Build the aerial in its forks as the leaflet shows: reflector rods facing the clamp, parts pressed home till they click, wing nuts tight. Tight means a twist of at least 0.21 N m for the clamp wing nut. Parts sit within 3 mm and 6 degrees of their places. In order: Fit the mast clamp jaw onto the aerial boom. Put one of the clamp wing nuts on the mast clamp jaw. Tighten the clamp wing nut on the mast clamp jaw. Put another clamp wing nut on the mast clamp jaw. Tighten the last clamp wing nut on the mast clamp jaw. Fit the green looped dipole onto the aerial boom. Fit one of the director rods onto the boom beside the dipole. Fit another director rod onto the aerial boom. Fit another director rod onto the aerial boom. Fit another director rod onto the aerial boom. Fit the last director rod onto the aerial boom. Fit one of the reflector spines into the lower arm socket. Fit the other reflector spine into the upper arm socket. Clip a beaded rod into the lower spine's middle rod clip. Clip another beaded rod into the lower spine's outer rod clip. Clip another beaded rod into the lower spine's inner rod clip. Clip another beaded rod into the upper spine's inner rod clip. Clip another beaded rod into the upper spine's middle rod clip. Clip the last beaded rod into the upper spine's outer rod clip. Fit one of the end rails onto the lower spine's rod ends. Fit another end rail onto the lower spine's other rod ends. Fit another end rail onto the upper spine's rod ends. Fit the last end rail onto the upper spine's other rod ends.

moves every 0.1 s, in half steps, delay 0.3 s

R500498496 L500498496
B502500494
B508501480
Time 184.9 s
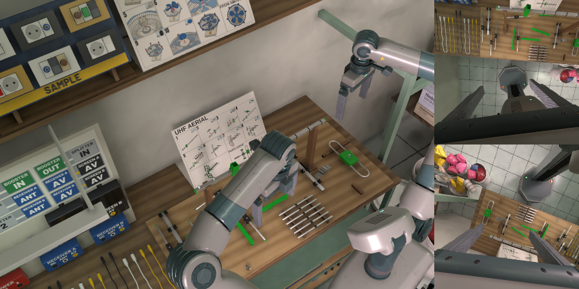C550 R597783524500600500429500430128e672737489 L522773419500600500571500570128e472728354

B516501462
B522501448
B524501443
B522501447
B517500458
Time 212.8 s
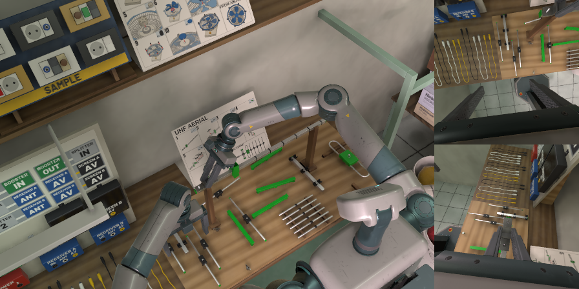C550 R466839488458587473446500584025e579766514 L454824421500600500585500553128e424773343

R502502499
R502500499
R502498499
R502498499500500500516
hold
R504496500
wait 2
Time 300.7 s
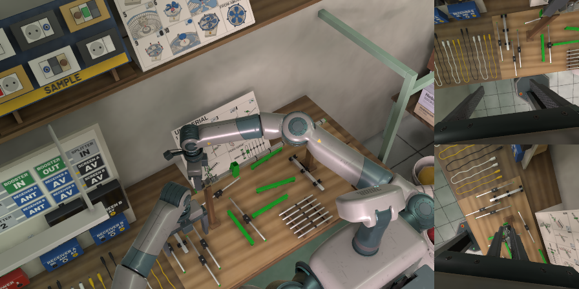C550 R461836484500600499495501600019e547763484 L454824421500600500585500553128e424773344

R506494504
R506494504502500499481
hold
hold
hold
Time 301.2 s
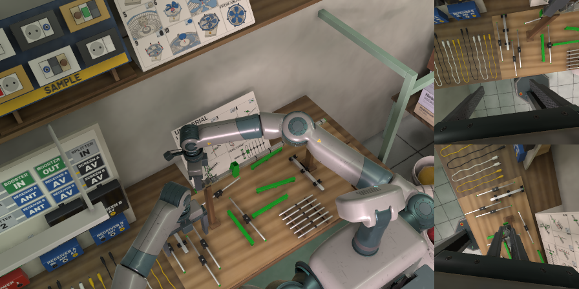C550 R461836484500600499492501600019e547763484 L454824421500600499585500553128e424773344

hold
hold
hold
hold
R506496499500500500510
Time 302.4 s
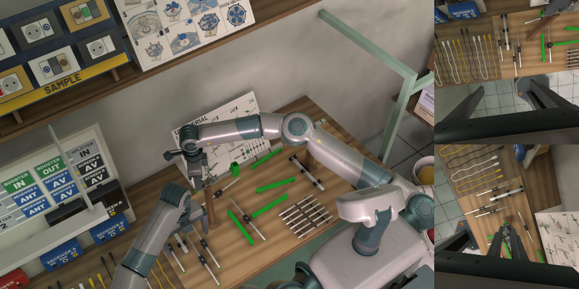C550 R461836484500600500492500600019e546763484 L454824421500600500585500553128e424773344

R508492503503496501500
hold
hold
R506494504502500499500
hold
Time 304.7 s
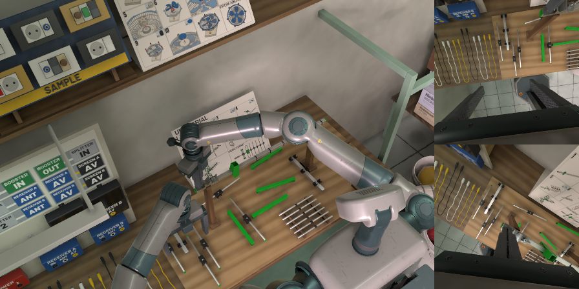C550 R461835485500600500571500571002e547760482 L454824421500600499585500553128e424773344

R504496500500622500500
R504496500502622499500e493510495
R504496500502624499500
R506496499500624500500
R506498499500618500500e491508496
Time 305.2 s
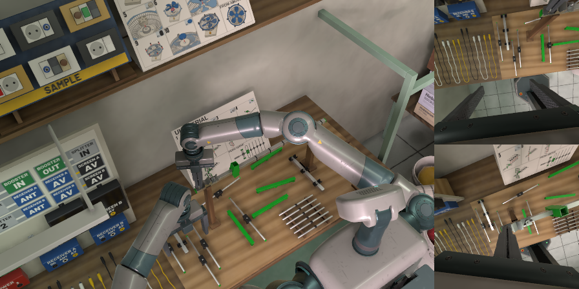C550 R461835485500600499600500497002e547758481 L454824421500600499585500553128e424773344

R506496499500582500500
R506496499499544498535
hold
R506494499502496499500
R504496498502454499500
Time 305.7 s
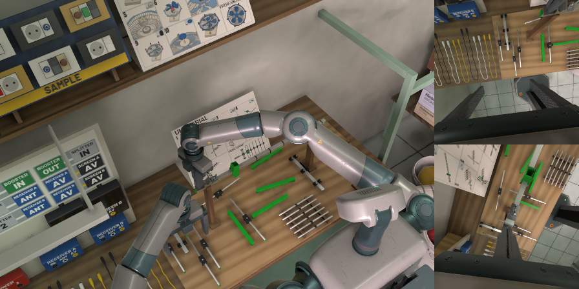C550 R461835485499600500567500425002e547757481 L454824421500600499585500553128e424773344

R504498498500408500500
R502500499500376500500
R504498500500364500500
R504498500500360500500
R504496500500358500500
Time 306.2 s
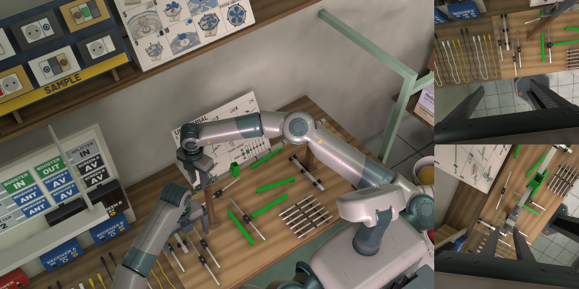C550 R461835485500600500590500457037e547759482 L454824421500600500585500553128e424773344

R504498498500358500500
R504498498500360500500
R504500498500360500500
R504500498498360501500
R504498500498358501500
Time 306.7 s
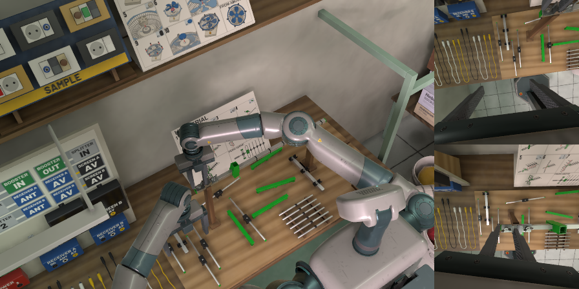C550 R461835485501600500588500547037e547763484 L454824421500600499585500553128e424773344

R504498500498358501500
R505498497500358500500
R504498498501364502500
R504500498501390502500
R504504500500420500500
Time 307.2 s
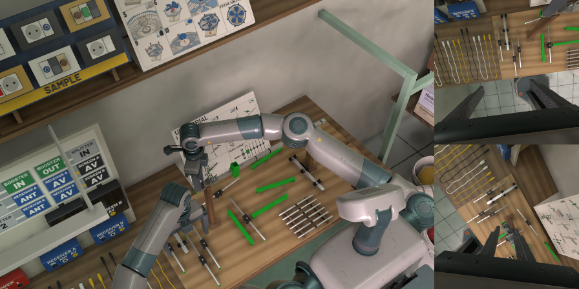C550 R461835485501600500504500600037e547767486 L454824421500600499585500553128e424773344

R504504500500446500500
R504502500500464500500
R504498498500480500500
R504498500500490500500
hold
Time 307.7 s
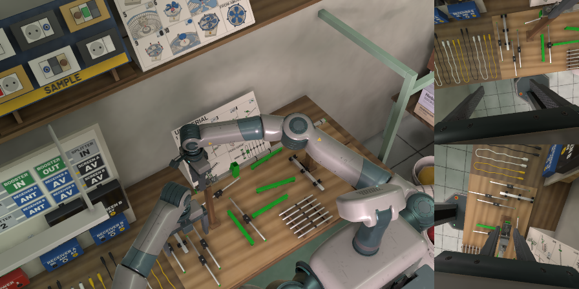C550 R461836485500600500440500580037e547770487 L454824421500600499585500553128e424773344

R504498498500500500463
hold
hold
hold
R504498500500506500500
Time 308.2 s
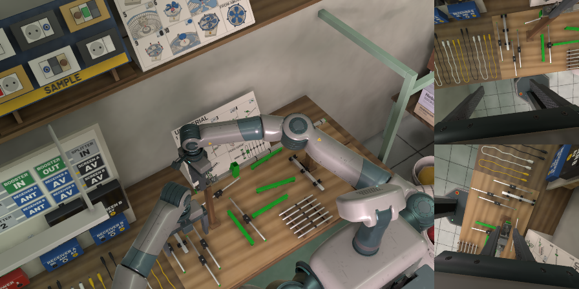C550 R461836485501600500435500576004e547770487 L454824421500600499585500553128e424773344

R504498500500542500500
R504498500500586500500
R504498500500618500500e496488488
R504498498501630502500
R504498498502632499500
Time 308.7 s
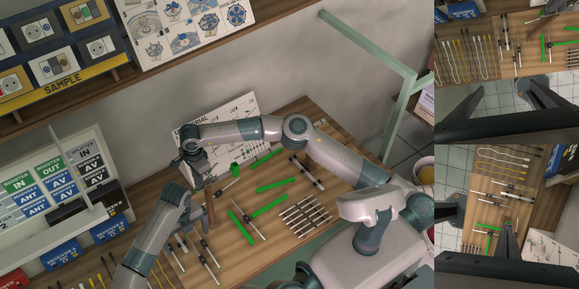C550 R461836485501600500452501588002e546770487 L454824421500600499585500553128e424773344

R504498500502632499500
R504498500500632500500
R504498500500634500500
R504498500500634500500
R504498500502634499500
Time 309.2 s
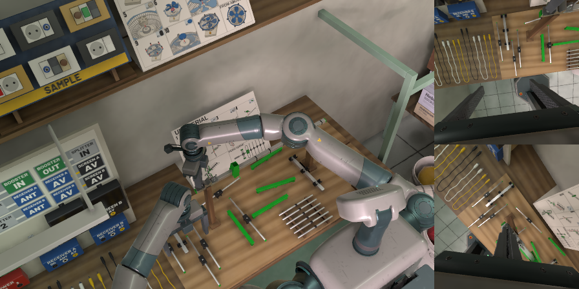C550 R461836485501600499535500594002e546767486 L454824421500600499585500553128e424773344

R506498499502632499500
R506496499502632499500
R506496499502632499500
R506496499500634500500
R506496499500634500500
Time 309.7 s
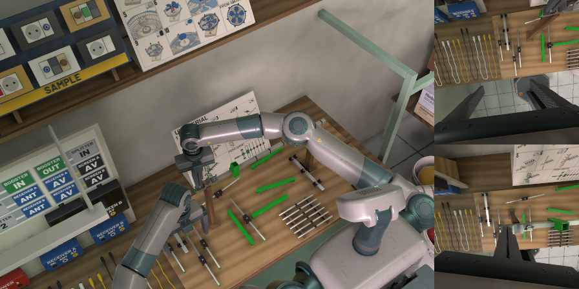C550 R461836485500600499597500523002e547764484 L454824421500600499585500553128e424773344

R506496499500626500500
R506496499500590500500
R506496499500548500500
hold
hold
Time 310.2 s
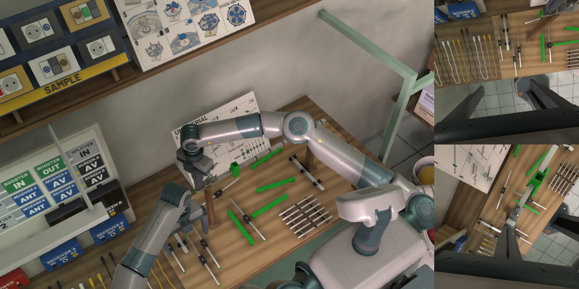C550 R461836485499600500575500434002e547760483 L454824421500600499585500553128e424773344

hold
hold
R507494501499500498535
R507490501499492498500
R506490499500452500500e490508494
R504494498500408500500
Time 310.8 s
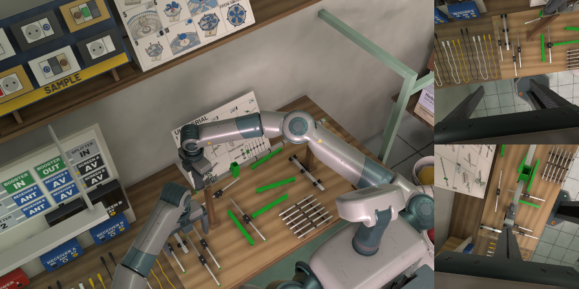C550 R461836485500600500565500424014e547759482 L454824421500600499585500553128e424773344

R504498498500376500500
R502498499500364500500
R504498500500360500500
R504498500500358500500
R504498500500358500500
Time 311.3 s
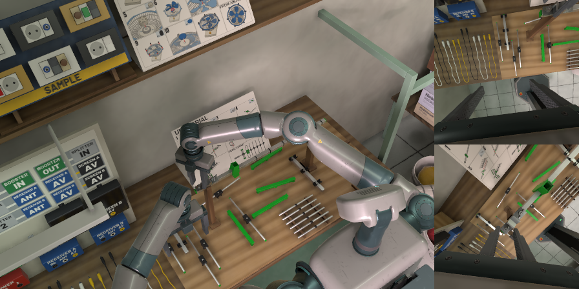C550 R461835485500600500594500467037e547760482 L454824421500600499585500553128e424773344

R504498498500358500500
R504498498498360501500
R504498498498360501500
R504498498498360501500
R504498500501358502500
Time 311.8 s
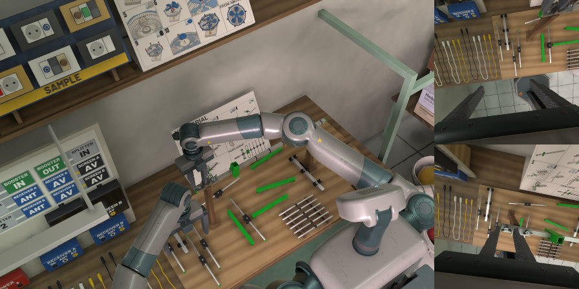C550 R461835485501600500576499565037e547764484 L454824421500600500585500553128e424773344

R504498500501358502500
R504498498500364500500
R504502498500390500500
R504506498500420500500
R504504500500446500500
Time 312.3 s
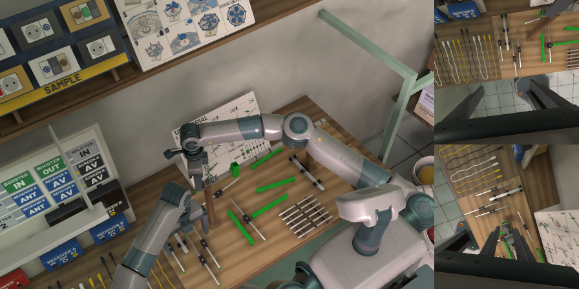C550 R461835485500600500473500596037e547768487 L454824421500600499585500553128e424773344

R504500500500464500500
R504498500500480500500
hold
hold
R504498498500500500463
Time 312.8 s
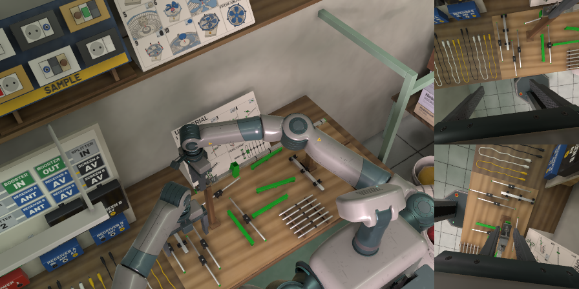C550 R461836485500600500437500577037e547770487 L454824421500600499585500553128e424773344

hold
hold
hold
R504498500500506500500
R504498500500542500500e498496492
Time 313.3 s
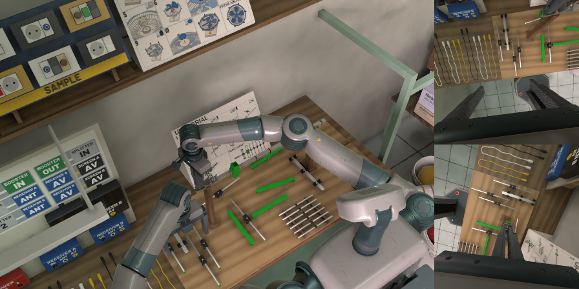C550 R461836485501600500435500576002e546770487 L454824421500600499585500553128e424773344

R504498500500584500500
R504498498501616502500
R504498498501630502500
R504498500501632502500
R504498500500634500500
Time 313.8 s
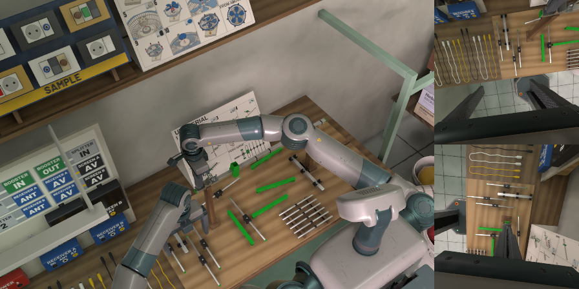C550 R461836485501600500460501591002e546769487 L454824421500600500585500553128e424773344

R504498500500634500500
R504498500500634500500
R504498500502632499500
R504498500502632499500e493486481
R504498500502634499500
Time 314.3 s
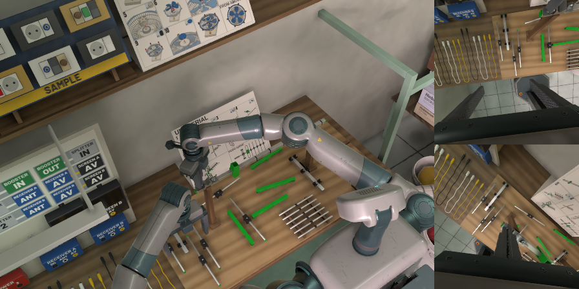C550 R461836485500600499561500579002e547766486 L454824421500600499585500553128e424773344

R504498500502634499500
R504498500502634499500
R504498500500632500500
R506498499500632500500
R506498499500626500500
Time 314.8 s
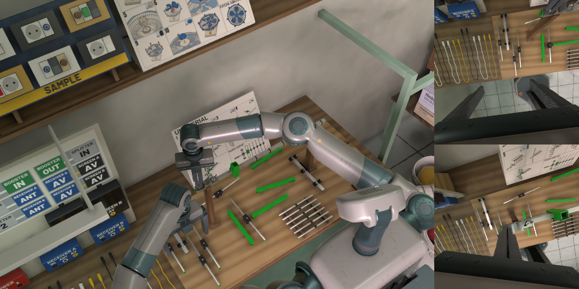C550 R461836485500600499600500503002e547763484 L454824421500600499585500553128e424773344

R507498501502590499500
R507496501500548500535
R507494501
R504490500500496500500
R504492498500454500500
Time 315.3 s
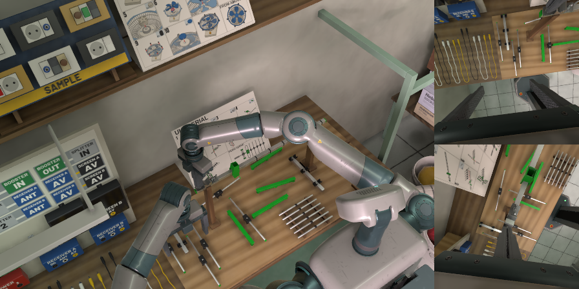C550 R461836485500600500568500427007e547759482 L454824421500600499585500553128e424773344

R503494496500410500500
R504498498500376500500
R504498500500364500500
R504498500500360500500
R504498498500358500500
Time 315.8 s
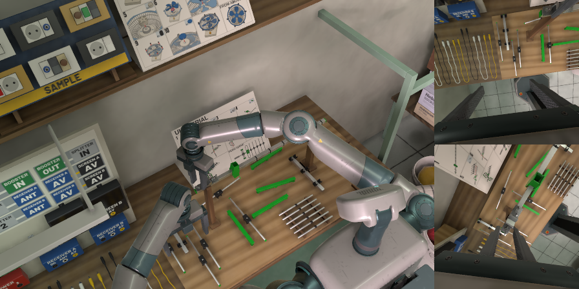C550 R461835485500600500586500448037e547759482 L454824421500600500585500553128e424773344

R504498498500358500500
R504498498501358502500
R504498498501360502500e494516501
R504498500500360500500
R504498500500360500500
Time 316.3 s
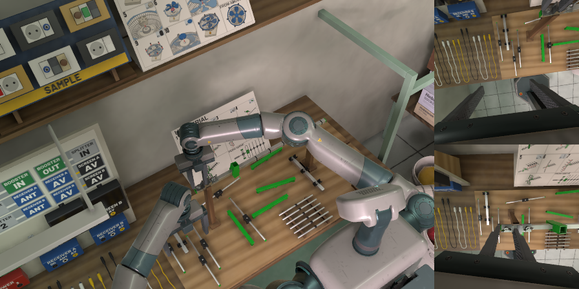C550 R461835485501600499588500547037e547764485 L454824421500600499585500553128e424773344

R504498498500358500500
R504498498500358500500
R504500498500364500500
R504502500500390500500
R504504500498418501500
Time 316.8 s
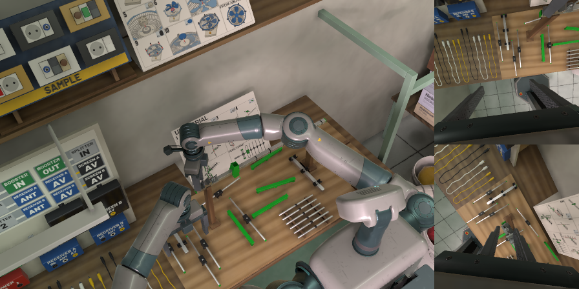C550 R461835485501600500504500600037e547767486 L454824421500600500585500553128e424773344

R504504500500446500500
R504502500500464500500
R504498498500480500500
hold
hold
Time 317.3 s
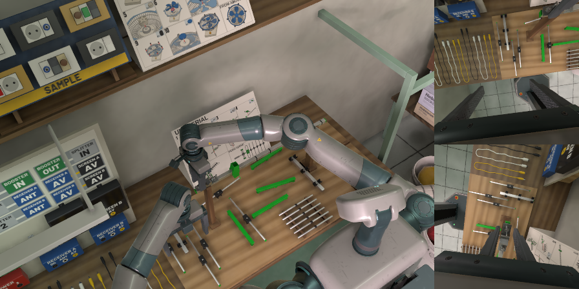C550 R461836485500600500440500580037e547770487 L454824421500600499585500553128e424773344

R504498498500500500463
hold
hold
hold
R504498500501506502500
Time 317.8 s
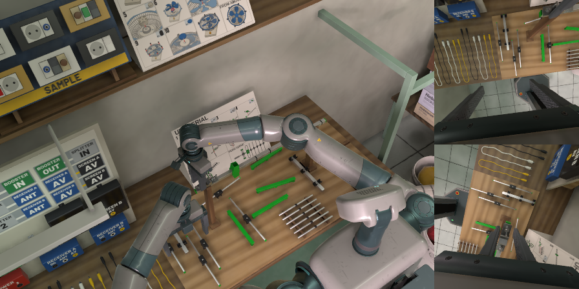C550 R461836485501600500435500576022e546770487 L454824421500600499585500553128e424773344

R504498500501544502500
R506498499500586500500
R506498499500618500500
R506498499500628500500
R506498499500632500500e494486488
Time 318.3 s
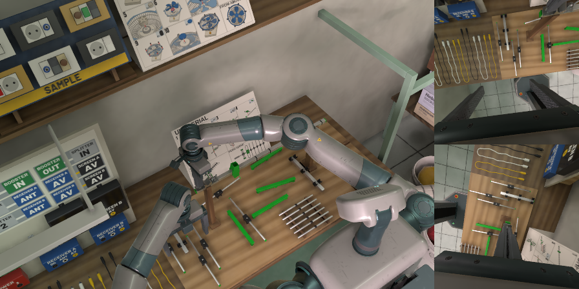C550 R461836485500600500452500588002e547770487 L454824421500600499585500553128e424773344

R504498500500632500500
R504498500500634500500
R504498500502634499500
R504498500502634499500
R504498500502632499500
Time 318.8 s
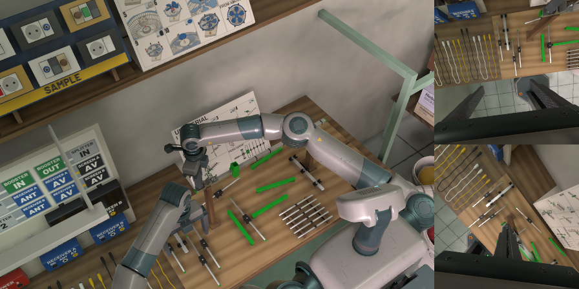C550 R461836485500600499535501594002e547767486 L454824421500600499585500553128e424773344

R504498500500632500500
R504498500500634500500
R506498499500634500500
R506498499502634499500
R506498499502632499500
